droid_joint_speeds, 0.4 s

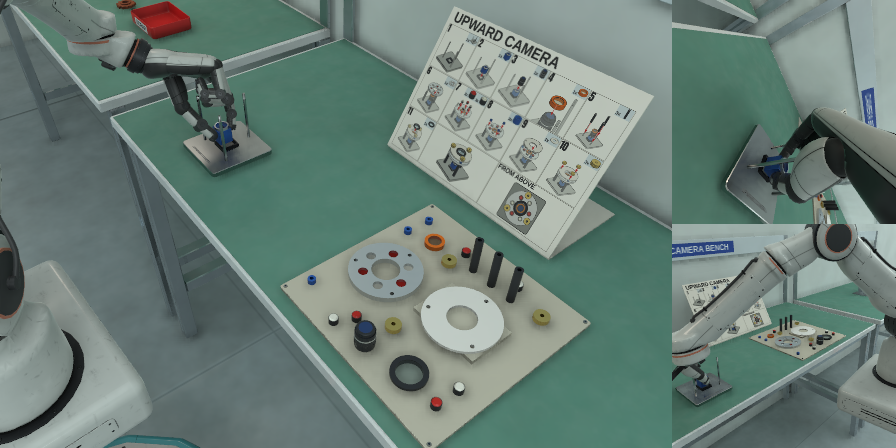R joints -53 43 87 -85 77 63, 591 362 51, 11 -52 -85, 98 -6 16, 11, tips 22 43 176, 22 87 178, 10 64 89, -15 61 79, -31 59 72. Torso joints 503. Camera 101 -565 720, 48 56 -68, 76 -65 0

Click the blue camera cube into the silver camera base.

[0.01, 0.05, -0.04, 0.03, -0.02, 0.01, 1.00, 0.000, 0.000, 0.000, 0.000, 0.000, 0.000, 0.000, 0.000, 0.000, 0.000, 0.000, 0.000, 0.000, 0.000, 0.000, 0.000]
